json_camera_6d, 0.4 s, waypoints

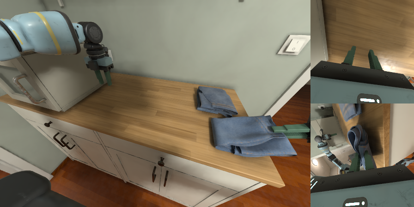R 407 95 347, -85 16 49, 42 79 46, 14. L -254 -108 528, -1 78 62, 95 19 -23, 39. Base. Camera 1246, 0 -78 -63
{"right": {"position": [0.407, 0.095, 0.347], "rotation": [0.311, -0.597, 0.740, 0.416, 0.785, 0.459], "gripper": 0.014}, "left": {"position": [-0.254, -0.108, 0.528], "rotation": [0.298, -0.594, 0.747, 0.955, 0.191, -0.228], "gripper": 0.039}, "base": [0.000, 0.000, 0.000]}

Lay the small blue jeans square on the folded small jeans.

{"right": {"position": [0.350, -0.031, 0.271], "rotation": [0.331, -0.586, 0.739, 0.637, 0.717, 0.284], "gripper": 0.008}, "left": {"position": [-0.254, -0.109, 0.528], "rotation": [0.298, -0.594, 0.747, 0.955, 0.191, -0.228], "gripper": 0.039}, "base": [0.000, 0.000, 0.000]}
